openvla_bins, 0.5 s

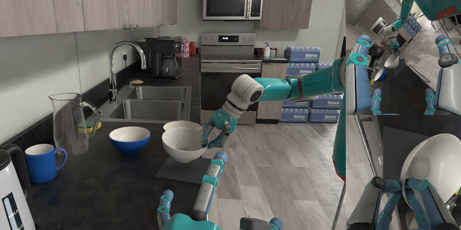R 108 94 885, -51 79 35, -47 -59 65, 3, tips 0 -8 118, 8 0 122, 0 9 122, -7 0 121. L 58 126 368, 43 -22 88, 90 12 -41, 126, tips 0 73 123, 73 0 123, 0 -73 123, -73 0 123. Camera 456, 0 -95 -31

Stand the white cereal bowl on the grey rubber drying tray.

126 132 132 108 131 119 0 128 129 128 128 128 127 128 128 127 127 128 130 128 128 128 128 128 128 255 128 128 128 128 128 128 128 128 128 128 128 128
